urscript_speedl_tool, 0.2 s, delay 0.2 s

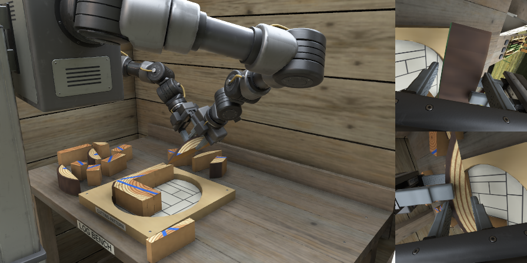R -11 353 1064, -45 71 55, 53 70 -47, 34. L -10 365 1113, 45 71 -54, 45 -70 -55, 76. Base. Camera 556, 0 29 96, 100 1 0

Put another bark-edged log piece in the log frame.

speedl(in_tool([-0.003, 0.006, 0.005, -0.16, -0.02, 0.00]), a=5) # right
rq_move(200) # right
speedl(in_tool([-0.010, -0.078, -0.118, 0.31, 0.01, 0.00]), a=5) # left
rq_move(80) # left
set_base([0.000, 0.000, 0.00])
